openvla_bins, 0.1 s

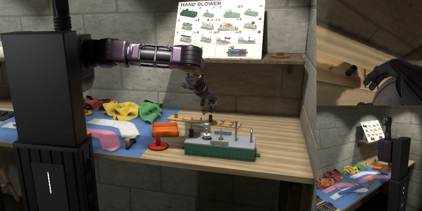R 237 28 1567, 3 96 29, 81 -19 55, 30, tips 12 18 104, 20 61 105, 5 61 105, -9 34 56, -18 33 49. Base. Camera 579, -4 -96 -29

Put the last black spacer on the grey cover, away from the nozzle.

134 127 143 127 132 129 93 128 128 128 128 128 128 128 128 128 128 128 128 128 128 128 128 128 128
